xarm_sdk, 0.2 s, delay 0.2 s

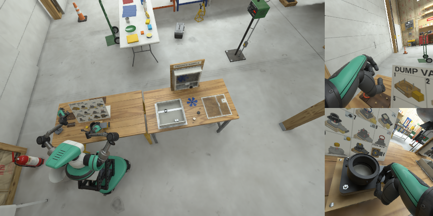R 456 -28 68, 13 14 -98, 94 -32 8, 0, tips 17 34 106, 20 56 108, 7 44 68, -10 41 61, -21 41 55. L 595 324 271, 66 18 -73, -38 -75 -54, 13, tips 17 -27 106, 17 -67 108, 7 -44 74, -10 -40 66, -21 -39 60. Base. Camera -25 -989 1757, 44 10 -89, 10 -99 -7
right.set_servo_cartesian([455.8, -28.3, 68.2, 175.4, -10.2, 72.2])
right.set_gripper_position(3)
right.move_thumb(17.2, 34.5, 106.1)
right.move_index(19.8, 55.8, 108.4)
right.move_middle(6.6, 43.9, 68.3)
right.move_ring(-10.0, 41.2, 61.2)
right.move_little(-21.3, 40.5, 55.2)
left.set_servo_cartesian([594.8, 324.2, 271.3, -143.5, -25.6, -44.4])
left.set_gripper_position(116)
left.move_thumb(17.2, -27.0, 106.1)
left.move_index(17.4, -66.7, 107.7)
left.move_middle(6.5, -43.5, 73.8)
left.move_ring(-9.8, -40.2, 66.3)
left.move_little(-21.0, -39.1, 60.1)
base.move(0.0, 0.0, 0.0)

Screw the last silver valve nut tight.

right.set_servo_cartesian([454.6, -27.4, 66.8, 175.5, -10.0, 56.5])
right.set_gripper_position(0)
right.move_thumb(19.1, 44.6, 101.1)
right.move_index(21.1, 44.9, 101.4)
right.move_middle(6.6, 44.1, 67.0)
right.move_ring(-10.3, 41.7, 58.8)
right.move_little(-21.2, 40.6, 54.5)
left.set_servo_cartesian([594.9, 324.5, 271.1, -143.6, -25.6, -44.4])
left.set_gripper_position(118)
left.move_thumb(16.7, -26.9, 106.9)
left.move_index(16.8, -66.9, 107.6)
left.move_middle(6.5, -43.5, 73.9)
left.move_ring(-9.9, -40.3, 66.3)
left.move_little(-20.7, -39.1, 60.0)
